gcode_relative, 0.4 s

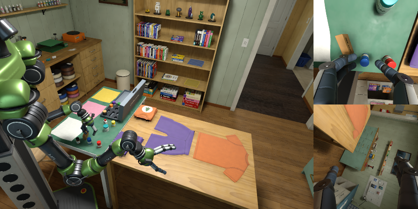R 624 -417 1120, 91 -27 -31, 38 25 89, 126, tips 0 -75 146, 12 74 147, -12 74 147. L 305 170 890, 0 1 -100, 71 -70 -1, 42, tips 0 30 145, 12 -29 146, -12 -29 146. Base. Camera 274 -916 1895, 38 72 -58, 90 -43 6

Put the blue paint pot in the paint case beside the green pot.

T2 G91 G1 X-7.6 Y-7.8 Z-24.0
